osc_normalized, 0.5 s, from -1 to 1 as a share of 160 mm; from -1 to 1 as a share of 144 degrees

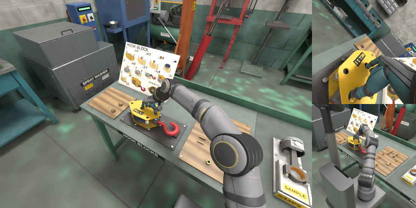R 391 485 78, -1 -2 -100, -1 100 -2, 41, tips 13 3 105, 12 76 106, 5 37 53. Base. Camera 10 204 589, 61 38 -70, 53 -85 0

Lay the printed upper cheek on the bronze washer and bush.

[-0.004, 0.002, -0.064, 0.006, 0.008, -0.003, 0.35, 0.000, 0.000, 0.000, 0.000, 0.000, 0.000, 0.000, 0.000, 0.000, 0.000, 0.000, 0.000]
